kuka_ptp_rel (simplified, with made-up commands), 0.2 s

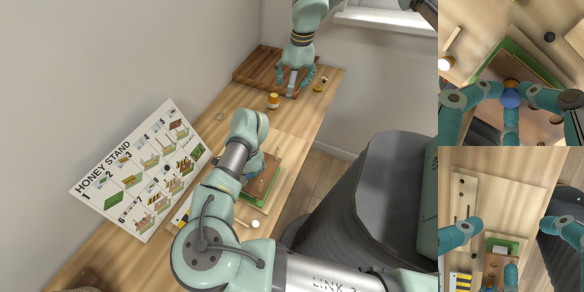R joints 115 45 -107 109 -106 103 45, 465 -230 283, 0 0 -100, -96 28 0, 69, tips 0 -42 147, 37 22 146, -37 21 147. L joints 87 24 -95 104 -126 102 31, 468 72 140, 0 0 -100, 95 -30 0, 19, tips 0 17 146, 15 -9 146, -16 -9 146. Torso joints 364. Base. Camera 328 350 728, 39 -46 -80, -84 -54 -10

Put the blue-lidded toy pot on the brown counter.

R: GRIP(69.9)
L: PTP_REL {A1 -0.19, A2 -0.02, A3 -0.08, A4 -0.06, A5 -0.14, A6 -0.16, A7 0.06}
L: GRIP(3.8)
